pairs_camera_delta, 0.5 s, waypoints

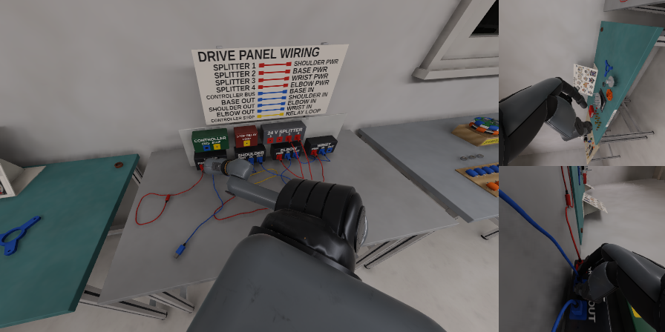R -174 9 779, -22 -5 97, -97 -11 -22, 3, tips 15 33 123, 25 59 125, 6 45 64, -13 42 57. L -597 366 69, -77 49 41, 21 80 -56, 15, tips 17 -24 123, 25 -69 125, 6 -44 75, -13 -40 66. Base. Head -62 44. Camera 597, 0 -72 -70

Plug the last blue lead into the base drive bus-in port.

R: position x=+4 y=+1 z=-27 rotation rx=+0.1 ry=-0.8 rz=-0.7 grip=+7 thumb thumb_x=+1 thumb_y=-5 thumb_z=+0 index index_x=+1 index_y=+6 index_z=+0 middle middle_x=+0 middle_y=-1 middle_z=+4 ring ring_x=+0 ring_y=-1 ring_z=+4 | L: position x=+0 y=+1 z=+0 grip=+1 thumb thumb_x=+0 thumb_y=+0 thumb_z=+0 index index_x=+0 index_y=+0 index_z=+0 middle middle_x=+0 middle_y=+0 middle_z=-1 ring ring_x=+0 ring_y=+0 ring_z=+0 | base forward=+0 left=+0 turn_left=+0.0
